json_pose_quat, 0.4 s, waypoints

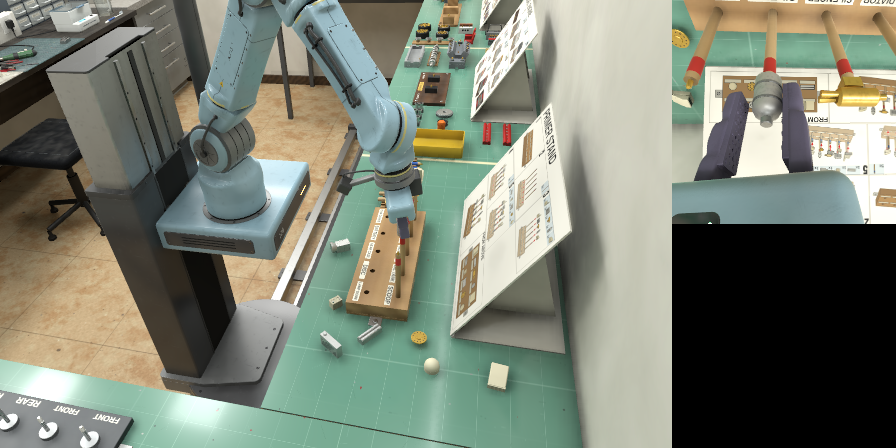R 489 -187 160, 13 3 -99, -25 97 0, 29. Base. Camera 587 -936 743, -23 76 -61, 97 23 -7
{"arm": {"position": [0.489, -0.187, 0.160], "rotation": [0.069, -0.126, 0.990, 0.008], "gripper": 0.029}, "base": [0.000, 0.000, 0.000]}

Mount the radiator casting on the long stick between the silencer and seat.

{"arm": {"position": [0.487, -0.188, 0.182], "rotation": [0.067, -0.129, 0.989, 0.008]}, "base": [0.000, 0.001, 0.000]}
